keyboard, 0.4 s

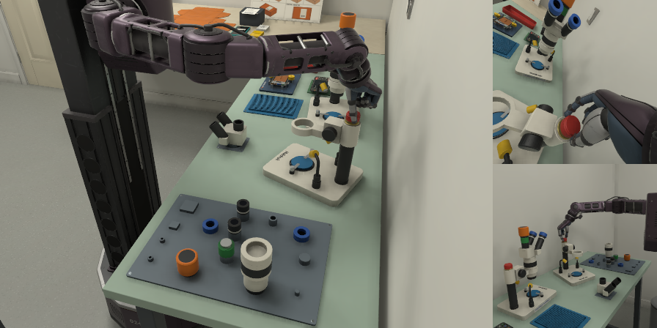R 250 436 801, -4 100 -1, 75 3 66, 8, tips -2 25 104, 28 53 105, 6 38 57, -8 35 51, -18 34 46. Base. Camera 651, 0 59 81, 100 0 0

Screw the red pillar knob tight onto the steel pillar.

> x8 thumb 6 0 0 index -4 -2 -1 ring 0 0 1
